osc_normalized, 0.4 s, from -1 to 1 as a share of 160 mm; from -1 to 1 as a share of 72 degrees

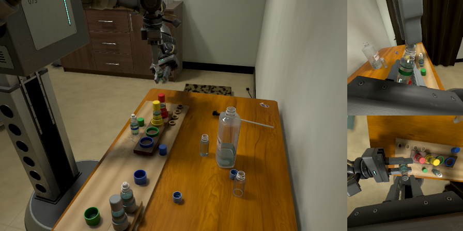R 439 133 236, 0 0 -100, 39 -92 0, 27. L 461 125 162, 19 -97 -13, -90 -12 -41, 28. Base. Camera 794 -728 590, -26 79 -55, 95 31 -2

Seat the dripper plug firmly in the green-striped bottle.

[-0.003, -0.004, -0.031, 0.000, 0.000, 0.000, 0.51, 0.000, 0.000, 0.000, 0.000, 0.000, 0.000, 0.65, 0.000, 0.000, 0.000]
